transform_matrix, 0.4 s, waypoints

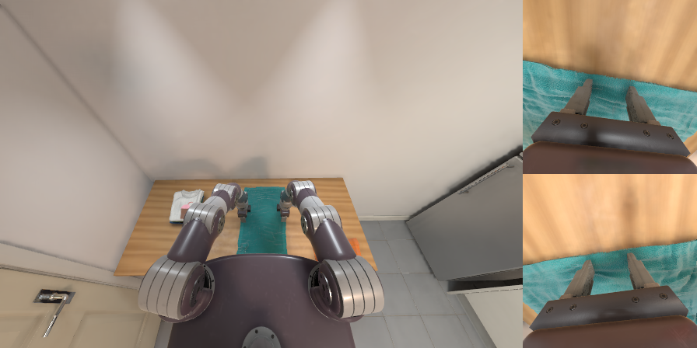R 487 -137 828, -1 0 -100, -100 3 1, 61. L 485 107 828, 0 0 -100, 100 -4 0, 61. Base. Head 0 52. Camera 20 0 1847, 61 0 -79, 0 -100 0
right matrix: -0.032 -0.999 -0.007 0.487 -0.999 0.032 0.002 -0.137 -0.001 0.007 -1.000 0.828; gripper: 0.061
left matrix: 0.036 0.999 -0.005 0.485 0.999 -0.036 0.002 0.107 0.001 -0.005 -1.000 0.828; gripper: 0.061
base: 0.000 0.000 0.000
head: -0.001 0.906

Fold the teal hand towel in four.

right matrix: -0.032 -0.999 -0.006 0.489 -0.999 0.032 0.003 -0.137 -0.003 0.006 -1.000 0.818
left matrix: 0.035 0.999 -0.003 0.485 0.999 -0.035 0.001 0.108 0.001 -0.003 -1.000 0.818
